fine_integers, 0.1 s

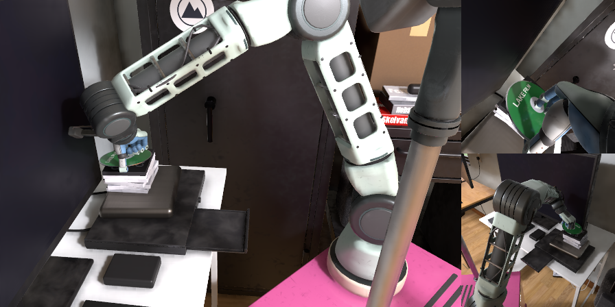R 681 335 137, 4 -3 -100, 75 -66 5, 21, tips 12 5 93, 19 40 103, 5 36 62, -9 34 56, -18 33 50. Camera -46 646 600, 66 -56 -50, -65 -76 1
68113,33536,13738,28240,12794,415,2074,1201,490,9324,1903,4008,10274,508,3641,6233,-855,3392,5555,-1816,3298,5004

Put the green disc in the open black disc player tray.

67996,33510,13818,28237,12801,416,615,1257,712,9316,1662,2932,9689,510,3648,6281,-857,3393,5561,-1794,3300,5013
